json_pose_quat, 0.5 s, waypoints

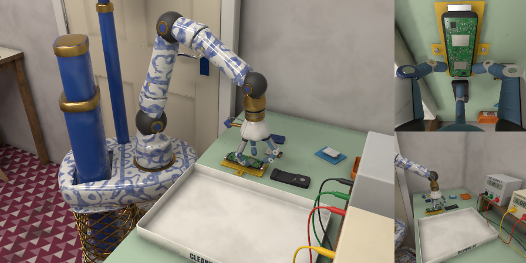R 373 -246 35, 8 -7 -99, 93 37 5, 50, tips 0 -35 137, 28 16 134, -28 16 134. Base. Camera 53 -1119 698, 13 84 -52, 99 -16 -1
{"arm": {"position": [0.373, -0.246, 0.035], "rotation": [0.052, 0.563, 0.825, -0.007], "gripper": 0.050, "thumb": [0.000, -0.035, 0.137], "index": [0.028, 0.016, 0.134], "middle": [-0.028, 0.016, 0.134]}, "base": [0.000, 0.000, 0.000]}

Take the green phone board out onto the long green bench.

{"arm": {"position": [0.373, -0.245, 0.025], "rotation": [0.052, 0.564, 0.824, -0.007], "gripper": 0.051, "thumb": [0.000, -0.034, 0.134], "index": [0.029, 0.016, 0.134], "middle": [-0.029, 0.017, 0.134]}}
